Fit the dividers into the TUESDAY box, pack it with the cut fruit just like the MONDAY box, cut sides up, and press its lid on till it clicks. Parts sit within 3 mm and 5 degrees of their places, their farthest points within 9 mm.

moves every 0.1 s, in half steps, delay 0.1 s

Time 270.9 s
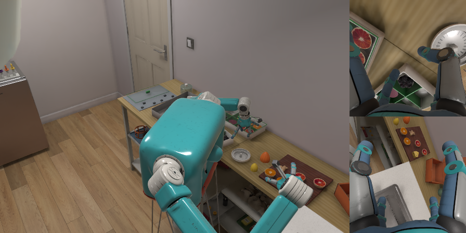C532 R594688435526564573593503464126t500427623i572500623m500572623r428500623e530698367 L603762610518598511534504406047t500530623i596500609m500470623r408500612e528716630

L559496454518558496500
L556496455518558499500
L553496452517558500500
L548498449518560503500
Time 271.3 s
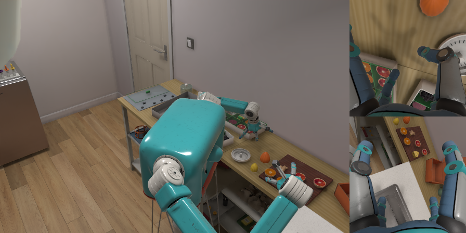C532 R594688435526564573593503464126t500427623i572500623m500572623r428500623e530699367 L616762600526595514490517402047t500530623i596500609m500470623r408500612e543712632

L545500446518560503500
L542500444516560505500
L538502443515560506500
L534504441512560507500
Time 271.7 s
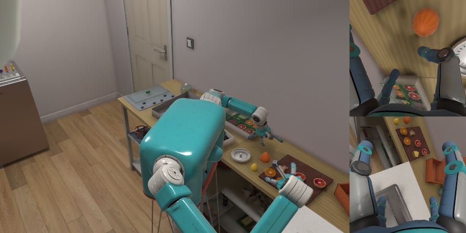C532 R594688435526564573593503464126t500427623i572500623m500572623r428500623e530699367 L626762588531594514448529420047t500530623i596500609m500470623r408500612e559709630

L530504440511560508500
L527504438510560510500
L526506439508560509500
L524506438510560507500
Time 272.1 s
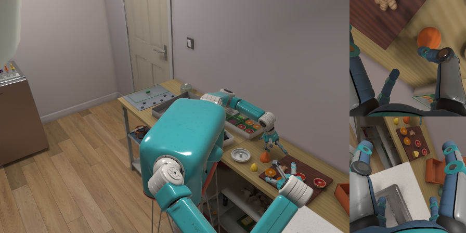C532 R594688435526564573593503464126t500427623i572500623m500572623r428500623e530699367 L632763576531595509420531449047t500530623i596500609m500470623r408500612e569709627

L524506438508558506500
L523504440508558506500
L518504449508550503500
L514502461506536502500
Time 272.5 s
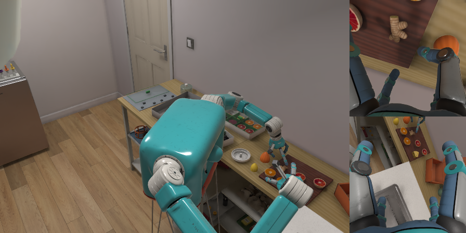C532 R594688435526564573593503464126t500427623i572500623m500572623r428500623e530699367 L637765562530596502405530491047t500530623i596500609m500470623r408500612e579710620

L508500476503522502500
hold
hold
L499498502498500499500
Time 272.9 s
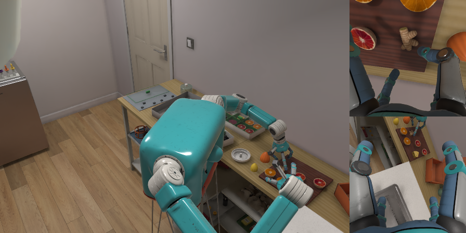C532 R594688435526564573593503464126t500427623i572500623m500572623r428500623e530699367 L639766556529596500405529510047t500530623i596500609m500470623r408500612e583711617

L499498502
hold
L503504502501500506500
L512514501499500514500
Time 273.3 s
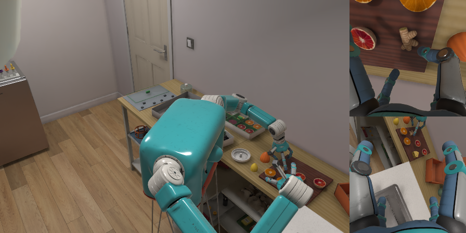C532 R594688435526564573593503464126t500427623i572500623m500572623r428500623e530699367 L639766556529596499405529510047t500530623i596500609m500470623r408500612e583711617

L517524500499498524500
L522532501498498529500
L520536500498498529500
L516538502499500524500
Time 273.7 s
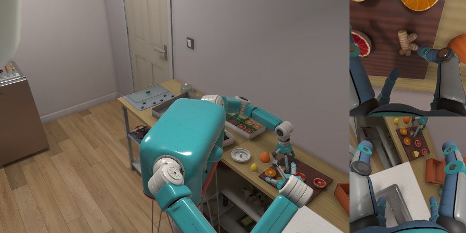C532 R594688435526564573593503464126t500427623i572500623m500572623r428500623e530699367 L643772556511599499401511510047t500530623i596500609m500470623r408500612e589715610

L512536501501500516500
L504532501500500507500
L500526500
L499522502
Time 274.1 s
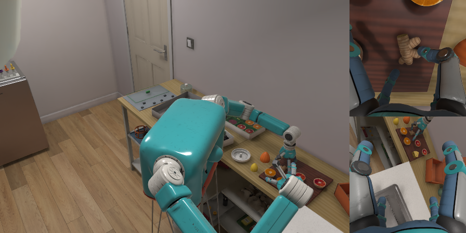C532 R594688435526564573593503464126t500427623i572500623m500572623r428500623e530699367 L645781556500600499400500510047t500530623i596500609m500470623r408500612e591718605

L499518502
hold
hold
Lt500495500m500505500
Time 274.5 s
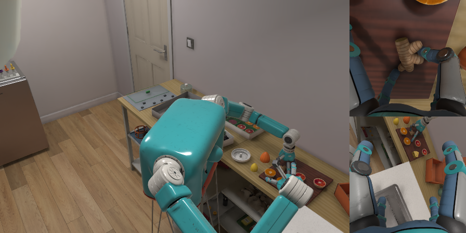C532 R594688435526564573593503464126t500427623i572500623m500572623r428500623e530699367 L645784556501600499400501510047t500530623i596500609m500470623r408500612e590719605

Lt500494500
Lt500494500m500506500
Lm500503500
Lt500497498i499500501m500505498r497500497
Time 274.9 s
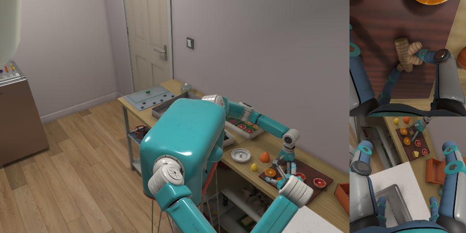C532 R594688435526564573593503464126t500427623i572500623m500572623r428500623e530699367 L645784556501600499400501510039t500525624i596500609m500473624r408500612e590719605

Li497500503r498500498
Li496500504r499500499
Lm500504499
Li499500501
